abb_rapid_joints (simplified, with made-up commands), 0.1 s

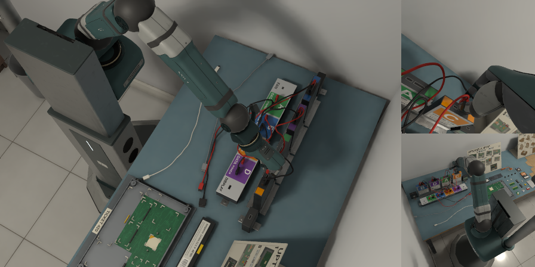R joints 100 37 95 11 -2, -32 -631 196, -2 0 -100, -14 -99 0, 0, tips 14 36 124, 16 54 125, 6 45 63. Torso joints 686. Base. Camera -515 -780 1431, 36 28 -89, 49 -87 -7
MoveAbsJ [99.5,37.4,94.7,10.9,-1.9], v10, fine, tool0;
g_MoveTo 0.0;
Set_thumb [13.6,36.2,124.1];
Set_index [16.3,53.7,125.5];
Set_middle [6.5,44.7,62.9];
Set_torso [685.6];
Set_base [0.0,0.0,0.0];

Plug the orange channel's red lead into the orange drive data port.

MoveAbsJ [100.0,39.2,94.8,8.5,-2.0], v150, fine, tool0;
g_MoveTo 0.4;
Set_thumb [16.2,48.4,120.3];
Set_index [18.3,41.6,120.7];
Set_middle [6.4,44.7,62.8];
